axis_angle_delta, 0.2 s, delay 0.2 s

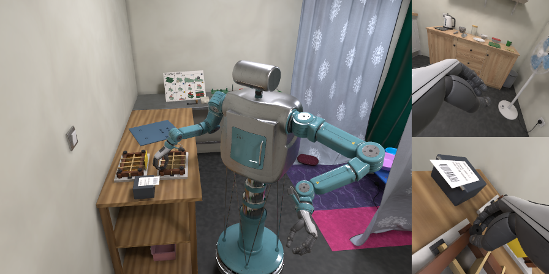R 297 -482 66, 0 0 -100, 86 -50 0, 17, tips 15 31 124, 23 64 125, 6 62 125. L 505 423 222, 78 -25 -57, -31 -95 0, 13, tips 15 -33 124, 21 -61 125, 4 -61 125. Base. Camera 1219 625 1020, -68 -56 -47, -63 78 -1

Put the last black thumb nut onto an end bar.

right position: 0.0 0.2 -0.2; rotation: 0.01 0.01 -1.00 48.3; gripper: 0.2; thumb: 0.3 2.0 -0.7; index: -0.2 -1.2 -0.4; middle: 0.0 -0.8 -0.3
left position: 0.0 0.0 0.0; gripper: 1.3; thumb: 0.0 0.0 0.0; index: 0.0 0.0 0.0; middle: 0.0 0.1 0.0
